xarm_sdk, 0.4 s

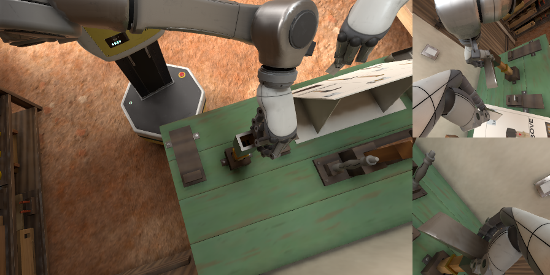R 649 132 233, -4 -29 -96, 98 -20 2, 36, tips 14 23 134, 25 76 136, 8 75 136, -11 46 60. L 607 353 309, 23 11 -97, -41 91 0, 0, tips 17 -42 134, 18 -57 136, 7 -49 68, -11 -47 60. Base. Camera 702 -28 692, -25 11 -96, 52 85 -4
right.set_servo_cartesian([648.6, 131.6, 233.5, 178.5, 16.8, 77.8])
right.set_gripper_position(296)
right.move_thumb(14.1, 23.4, 133.8)
right.move_index(25.4, 76.4, 135.6)
right.move_middle(7.6, 75.0, 135.5)
right.move_ring(-11.3, 46.5, 60.2)
left.set_servo_cartesian([607.4, 353.1, 308.9, 179.9, 15.0, -155.5])
left.set_gripper_position(0)
left.move_thumb(17.1, -41.7, 134.0)
left.move_index(17.8, -56.6, 135.6)
left.move_middle(7.0, -49.1, 67.7)
left.move_ring(-10.8, -46.8, 60.4)
base.move(0.0, 0.0, 0.0)

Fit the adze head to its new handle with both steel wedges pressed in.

right.set_servo_cartesian([648.3, 132.1, 190.9, 178.5, 16.7, 77.8])
right.set_gripper_position(175)
right.move_thumb(15.7, 55.0, 123.8)
right.move_index(23.5, 60.1, 131.1)
right.move_middle(6.2, 58.7, 129.0)
right.move_ring(-11.2, 46.0, 60.6)
left.set_servo_cartesian([607.1, 353.0, 309.2, 179.9, 15.0, -155.5])
left.set_gripper_position(4)
left.move_thumb(20.9, -72.4, 119.3)
left.move_index(24.7, -24.8, 117.8)
left.move_middle(7.0, -48.7, 67.9)
left.move_ring(-10.8, -46.2, 60.5)
base.move(-0.1, 0.1, 0.0)
